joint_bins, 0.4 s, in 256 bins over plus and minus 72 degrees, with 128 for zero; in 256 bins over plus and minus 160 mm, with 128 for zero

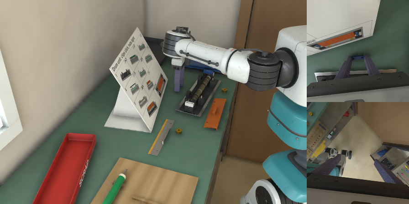R joints -1 114 34 121 -51 102 -136, 290 -331 321, 0 0 -100, 0 -100 0, 128. L joints 88 34 -105 63 96 -75 83, 583 274 17, 0 0 -100, 81 -58 0, 45. Torso joints 362. Base. Camera -620 752 782, 80 -24 -55, -28 -96 1

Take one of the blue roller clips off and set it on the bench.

128 128 128 128 128 128 128 255 128 128 128 128 128 128 128 120 128 128 128 128
